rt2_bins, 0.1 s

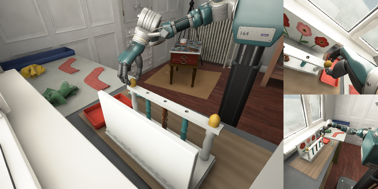R 604 -260 211, 0 1 -100, 98 -19 0, 28, tips 15 25 124, 24 69 125, 7 68 125, -10 40 66, -22 39 59. Base. Camera 952 134 484, -59 -59 -55, -68 73 -5

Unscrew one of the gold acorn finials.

0 127 129 128 128 128 102 200 129 123 128 128 135 128 128 135 128 128 128 128 128 128 128 128 128 128
